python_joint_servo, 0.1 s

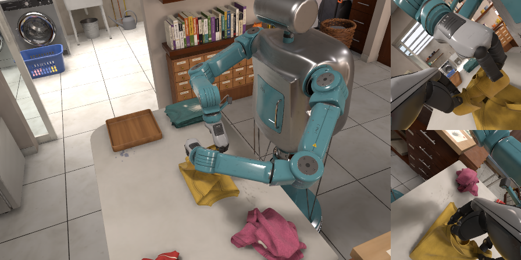R joints 82 -5 -73 80 73 -87 -8, 421 113 135, -1 -33 -94, 2 94 -33, 0, tips 15 46 122, 25 51 124, 4 54 124. L joints 66 41 -56 84 115 -64 -63, 524 116 134, 1 -38 -92, -4 92 -38, 1, tips 15 -42 122, 17 -59 125, 5 -57 124. Torso joints 273. Base. Camera 758 908 899, -24 -76 -61, -93 35 -7
right.servo_j([1.435, -0.093, -1.275, 1.395, 1.265, -1.519, -0.146])
right.gripper.move(0.000)
right.move_thumb(0.015, 0.046, 0.122)
right.move_index(0.025, 0.051, 0.124)
right.move_middle(0.004, 0.054, 0.124)
left.servo_j([1.147, 0.716, -0.978, 1.465, 2.015, -1.117, -1.103])
left.gripper.move(0.001)
left.move_thumb(0.015, -0.042, 0.122)
left.move_index(0.017, -0.059, 0.125)
left.move_middle(0.005, -0.057, 0.124)
torso.move(0.273)
base.move(0.000, 0.000, 0.000)

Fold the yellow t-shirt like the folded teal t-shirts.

right.servo_j([1.477, -0.163, -1.365, 1.287, 1.304, -1.448, -0.152])
right.move_thumb(0.019, 0.068, 0.110)
right.move_index(0.020, 0.038, 0.117)
right.move_middle(0.005, 0.046, 0.120)
left.servo_j([1.094, 0.734, -0.941, 1.407, 2.078, -1.150, -1.223])
left.gripper.move(0.000)
left.move_thumb(0.018, -0.064, 0.111)
left.move_index(0.019, -0.039, 0.117)
left.move_middle(0.005, -0.050, 0.121)
